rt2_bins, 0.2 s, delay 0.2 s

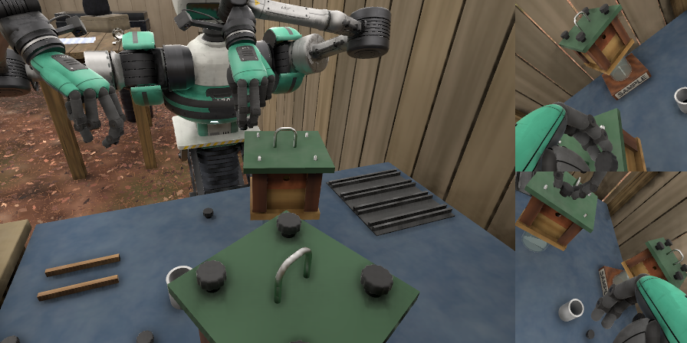R 453 -279 292, 10 -5 -99, 56 83 1, 31, tips 15 24 124, 24 70 125, 6 70 125, -10 40 66, -21 39 59. L 432 -20 287, 0 -1 -100, -100 -5 0, 19, tips 15 -31 124, 24 -65 125, 6 -65 125, -10 -43 56, -22 -42 51. Base. Camera 994 -167 513, -82 26 -51, 30 95 0

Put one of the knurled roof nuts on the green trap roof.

0 138 133 102 149 151 107 49 128 119 128 128 137 128 128 137 128 128 128 128 128 128 128 139 140 146 128 128 172 243 128 128 128 128 128 128 128 128 128 128 128 128 128 128 128 128 128 128
